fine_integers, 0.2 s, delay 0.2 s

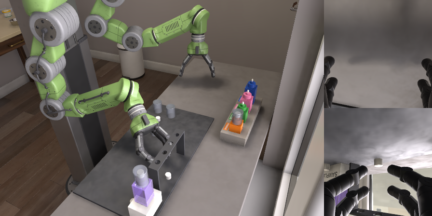R 436 -308 810, 63 -53 -56, 65 76 0, 29, tips 18 -23 147, 18 22 147, -18 22 147, -18 -23 147. L 427 233 818, 3 -17 -99, 99 17 0, 126, tips 18 74 147, 18 -74 147, -18 -74 147, -18 74 147. Base. Camera 687 -863 1453, -31 74 -59, 94 34 -6
43618,-30791,81044,7570,20551,-3972,2891,1823,-2266,14690,1842,2225,14703,-1842,2247,14683,-1842,-2257,14683,42699,23278,81796,19328,23004,-1652,12610,1843,7401,14657,1842,-7406,14654,-1842,-7406,14655,-1842,7407,14654,0,0,0

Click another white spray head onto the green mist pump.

45378,-32173,80059,7572,20555,-3961,2896,1823,-2204,14683,1842,2146,14697,-1842,2199,14677,-1842,-2202,14674,42700,23272,81796,19323,22999,-1659,12610,1842,7401,14657,1842,-7406,14654,-1842,-7406,14654,-1842,7408,14653,-4,-13,-1
